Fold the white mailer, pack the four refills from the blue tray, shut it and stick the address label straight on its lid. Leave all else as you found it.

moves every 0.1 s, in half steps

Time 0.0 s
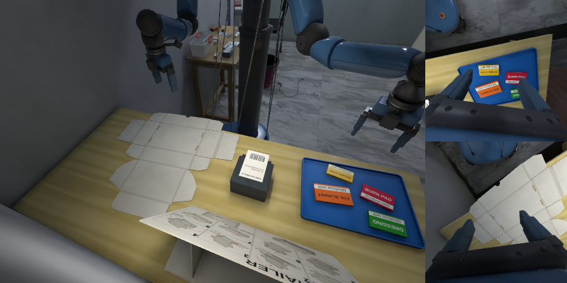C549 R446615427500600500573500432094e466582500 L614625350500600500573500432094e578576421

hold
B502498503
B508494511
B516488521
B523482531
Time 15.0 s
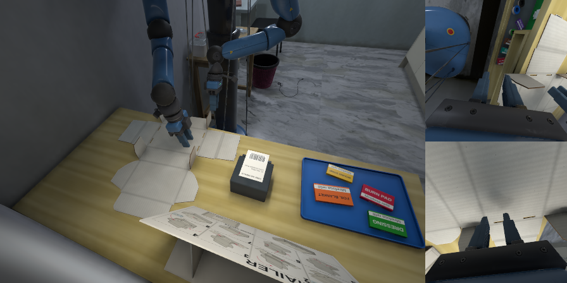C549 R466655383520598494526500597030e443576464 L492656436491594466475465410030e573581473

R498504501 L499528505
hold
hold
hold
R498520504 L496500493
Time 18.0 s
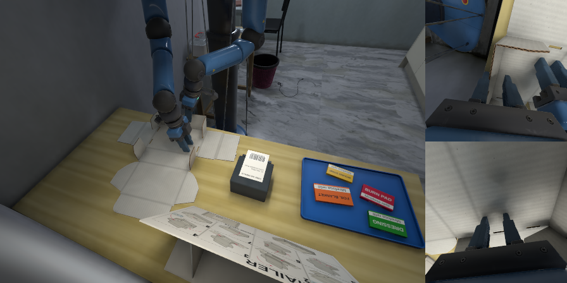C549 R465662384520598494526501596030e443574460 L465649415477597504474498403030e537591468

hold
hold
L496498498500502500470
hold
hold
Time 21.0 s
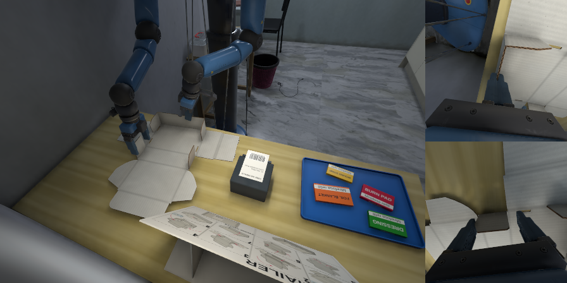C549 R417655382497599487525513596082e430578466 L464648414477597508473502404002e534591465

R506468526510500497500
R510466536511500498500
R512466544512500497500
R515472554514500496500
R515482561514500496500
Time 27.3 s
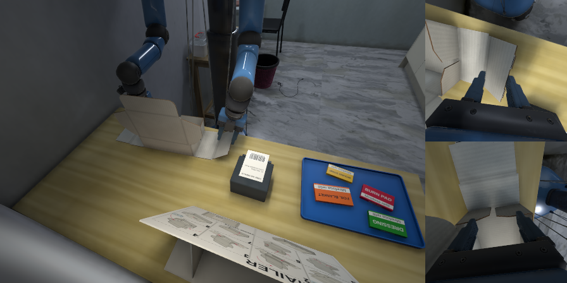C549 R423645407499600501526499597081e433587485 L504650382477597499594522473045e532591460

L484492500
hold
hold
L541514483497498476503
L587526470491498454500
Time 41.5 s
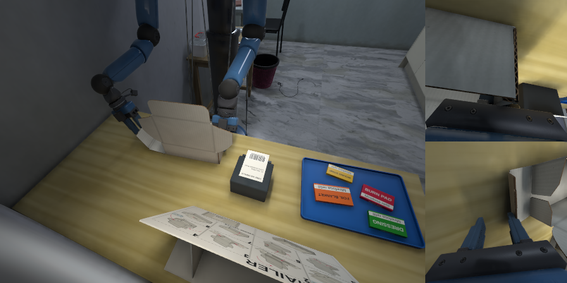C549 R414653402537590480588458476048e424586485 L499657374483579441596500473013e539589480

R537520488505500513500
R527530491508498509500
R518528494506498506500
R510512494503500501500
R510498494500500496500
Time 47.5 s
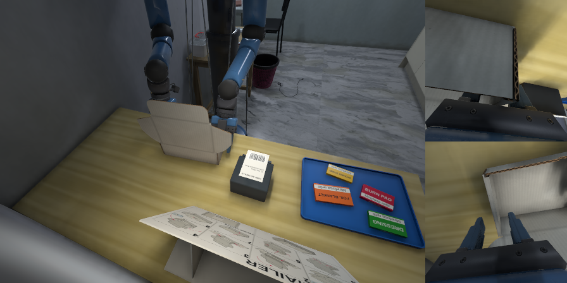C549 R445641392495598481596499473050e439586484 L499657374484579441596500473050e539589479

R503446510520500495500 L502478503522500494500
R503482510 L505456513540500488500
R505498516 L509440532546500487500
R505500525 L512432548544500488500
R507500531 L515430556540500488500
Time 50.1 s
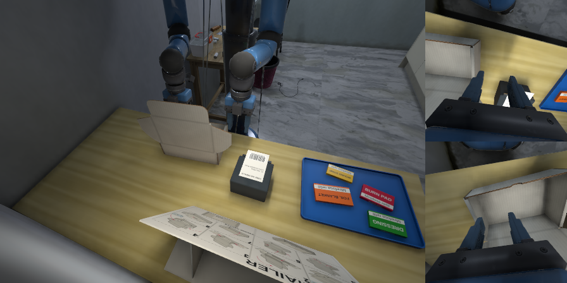C549 R463636396496599487594500467050e458587483 L517635380495599486594500466050e552591460

B494548479
B494548479
B493549479
B493548480
B494545481
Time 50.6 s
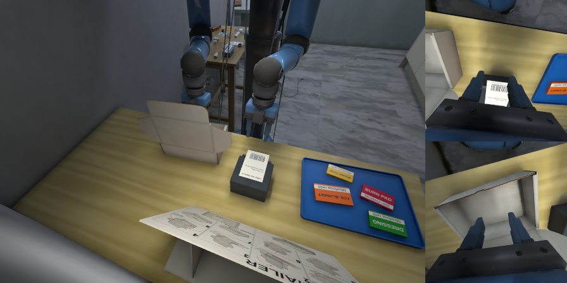C549 R480636389495599488591500459050e482587477 L533636368494599487591500459050e574591446

B495541483
B495536484
B495530487
B496523490
B498516493
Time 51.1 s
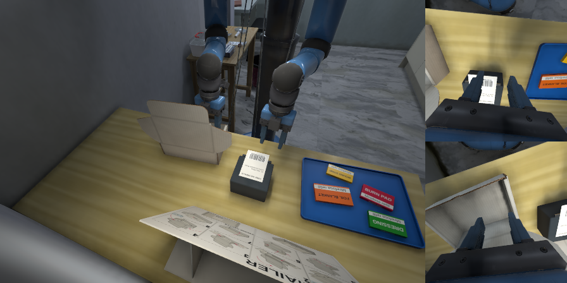C549 R490636384494599488589500455050e499587471 L542636361493599487589500455050e589591435

B499509496
hold
hold
hold
hold
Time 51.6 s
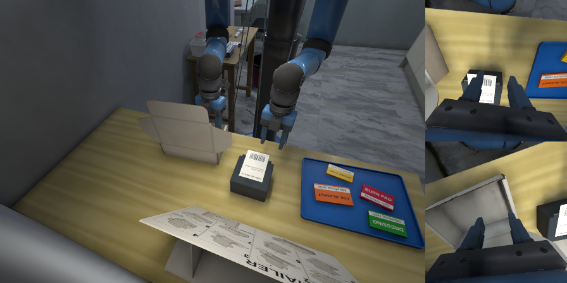C549 R490636384494599488589500454050e501587470 L542635360493599487589500454050e590591433

hold
hold
R479498508498486501486 L512500493503482501517
R450494518498472501500 L520500486503464501500
R426492525496462500500 L526498480505450501500
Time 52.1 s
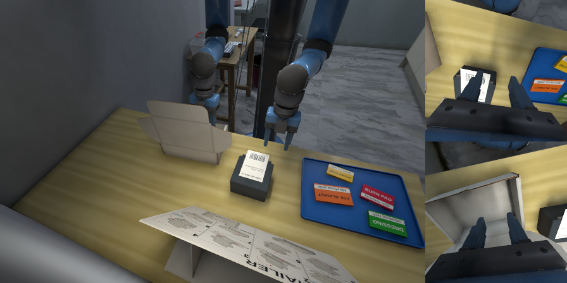C549 R486635386495599487593500464045e499588472 L545636359495599488594501466054e590591433

R415492529494452501500 L531498477505438501500
R411492534495448503500 L534500475507434500500
R412490531495450503500 L536500474507434500500
R412490531497450502500 L538500473505434501500
R413490533497448502500 L536500474505434501500
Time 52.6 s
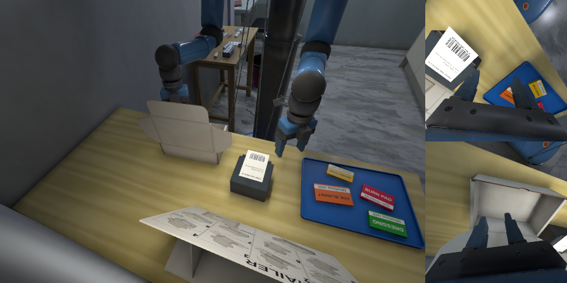C549 R461633394502598481599500510036e494588477 L555636352499600493596503528067e587591428

R413490533495448503500 L536502474505434501500
R414492532495450503500 L539504472507434500500
R419492529495454503500 L545510466505434501500
R429492525497458502500 L553520460505436501500
R445492521498468501500 L567538449504438502500
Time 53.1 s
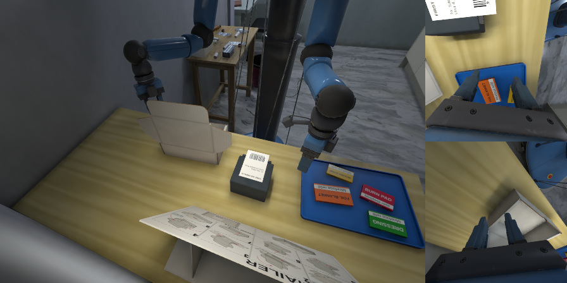C549 R437630403511597478583503556036e484586474 L569639341500600499556501583067e585590421

R464494514498478501500 L579554437503442501500
R483498507499488503500 L579558437502452499500
L570554445499464498500
L553542460497476499500
L535528473497486499500
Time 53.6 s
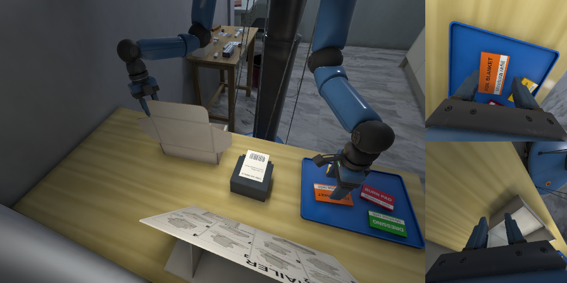C549 R433630404512597479578504562036e481585474 L586653328499600501523500597067e587588408

L517514485499494498500
R498500501
L498500501500500500500
hold
hold
hold
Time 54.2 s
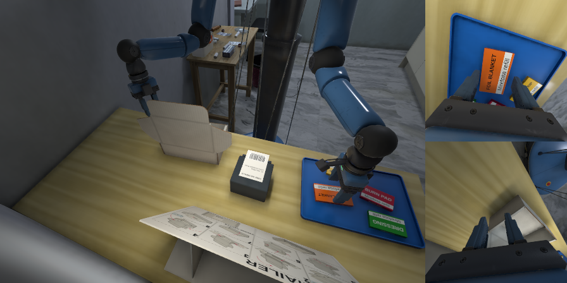C549 R433630404511597479579504562036e481585474 L588655326500600500519500598067e587588406

L500498500
R500498500 L499498498
hold
hold
hold
L500516500
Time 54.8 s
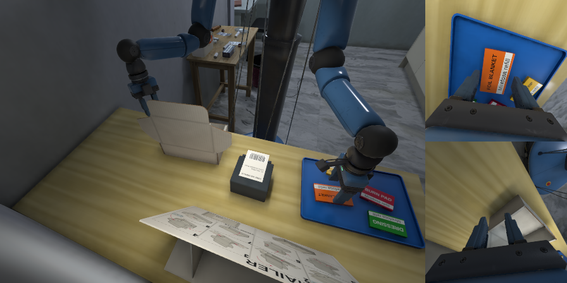C549 R433630404511597479579504562036e481585473 L588654326500600500520500598067e587588405

R500500500 L501532497497500499500
L501534497
L500526500500500500500
L500514500
L500504500
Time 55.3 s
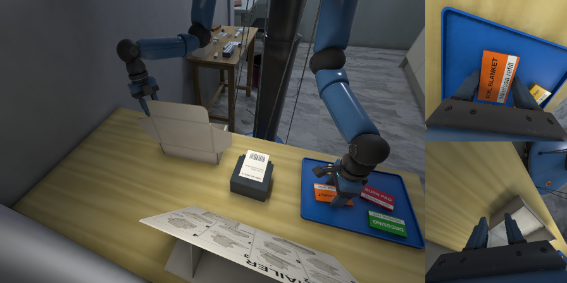C549 R433630404511597479579504562036e481585473 L588662326500600500520500598067e587587404

hold
hold
L500500500500500500494
L500500500
hold
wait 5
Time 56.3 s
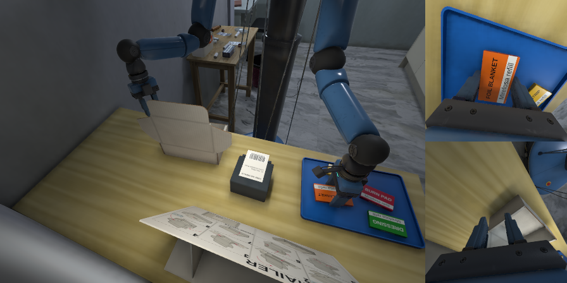C549 R433630404511597479579504562036e481585473 L588662326500600500520500598062e587587404

L500472500
L498442504500502500500
L485420514500508500500
L466410529500516500500
L436424549500528500500
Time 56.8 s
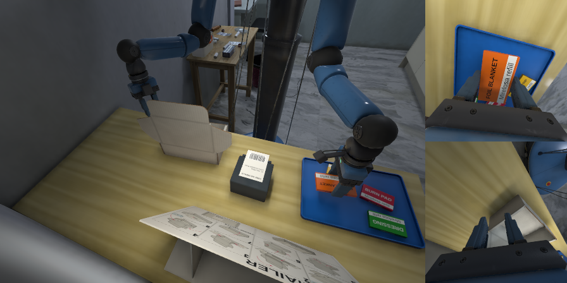C549 R433630404511597479579504562036e481585473 L584646328500600499526501597062e586589409

L413448570502540499500
L402466578502546499500
L397476581500548500500
L395486582501548502500
L396494584503548501500
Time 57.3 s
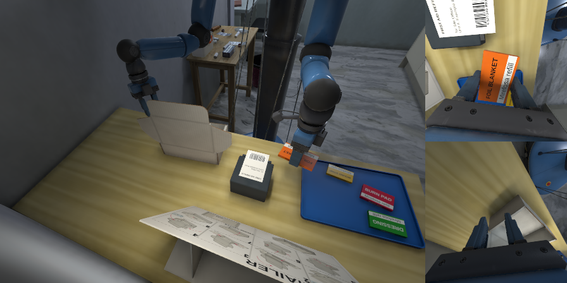C549 R433630404511597479579504562036e481585473 L558636349500600499563501578062e585591423

L396500584503548501500
L395504582501548502500
L393504582501548502500
L391504578501548502500
L385502570501548502500
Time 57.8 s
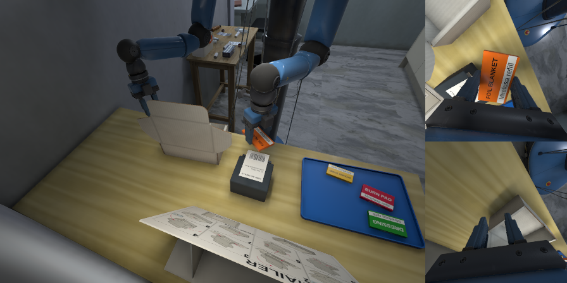C549 R433630404511597479579504562036e481585473 L528636371501600499591500542062e585591426

L379502559501546502500
L373502549501542502500
L370502539501540502500
L368500531502538499500
L366500525500538500500
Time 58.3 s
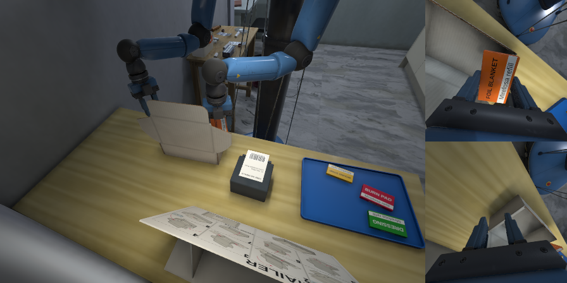C549 R433630404511597479579504562036e481585473 L494637383501600499600499503062e565588418

L366502525501538502500
L373510524501534502500
L397540519501528502500
L425574514501522502500
L460596507
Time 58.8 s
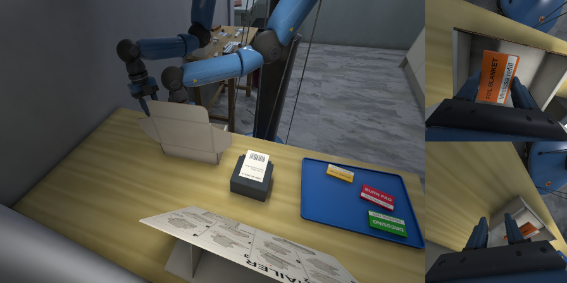C549 R433630404511597479579504562036e481585473 L464646389501600500597499474062e539575413

L488600503499504503500
L500574500
L500538500
L500514500
hold
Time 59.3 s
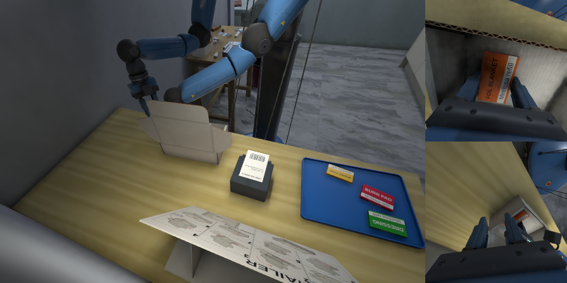C549 R433630404511597479579504562036e481585473 L463662389500600500596500473062e532570411

hold
L500500500500500500508
hold
hold
hold
hold
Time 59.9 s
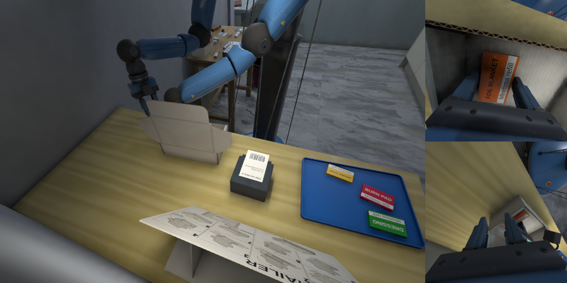C549 R433630404511597479579504562036e481585473 L462662389500600500596500473070e532570411

hold
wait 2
L500470500500500500489
L503434501
L509406499500498500500
L524396497500494500500
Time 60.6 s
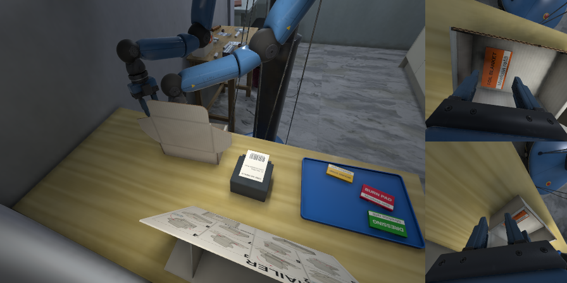C549 R433630404512597479579504562036e481585473 L463650389500600499596500473070e538575413

L564416490500486500500
L601450482502480499500
L621478477501476497500
L627494476501474497500
L630500477499472498500
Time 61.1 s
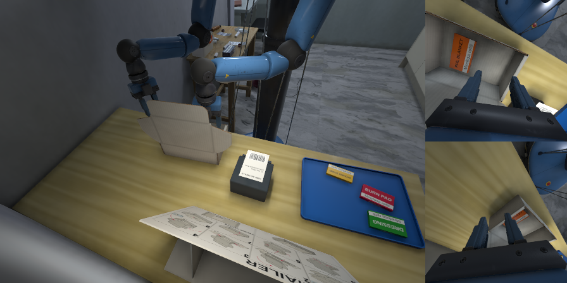C549 R433630404512597479579504562036e481585473 L493637384499600500600501494059e562586417

L629500475499472498500
L628500469501472497500
L627500463500472500500
L625500457500474500500
L621500450501474497500
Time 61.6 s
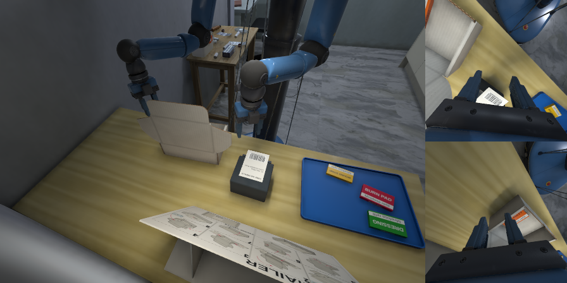C549 R433630404512597479579504562036e481585473 L527636374499600500598501520059e585591426

L617498443501472497500
L616498437499472498500
L615500435499474498500
L614502438499474498500
L613506436499472498500
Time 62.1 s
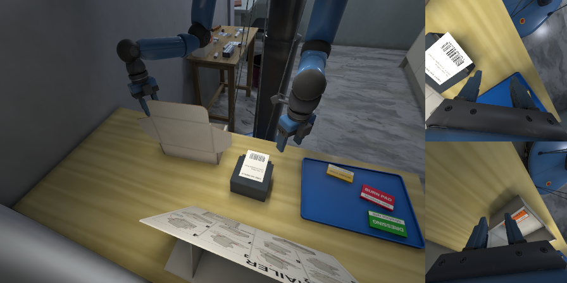C549 R433630404512597479579504562036e481585473 L556636359499600500591501541059e588591431

L613514436499472498500
L613522436499474498500
L613528436499474498500
L611532437499474498500
L611536437499474498500
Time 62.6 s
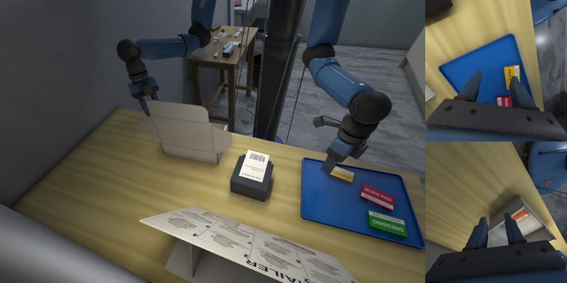C549 R433630404511597479579504562036e481585473 L589643340499600500576501565059e587591421

L610538435499474498500
L608538439499474498500
L601534443499476498500
L589530450499480498500
L568522462499484498500
